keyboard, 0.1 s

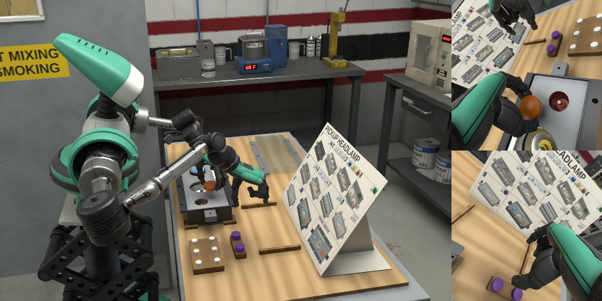R 51 628 1084, 1 100 0, 99 -1 17, 46, tips 15 5 125, 15 89 126, 6 44 75, -10 40 66, -21 39 60. L -69 662 1259, 1 100 1, -83 0 56, 43, tips 15 -17 124, 24 -75 125, 6 -75 125, -10 -43 56, -22 -42 51. Base. Camera 773, -1 40 92, 100 3 0

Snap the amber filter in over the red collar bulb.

L> a8 f7 s10 x15
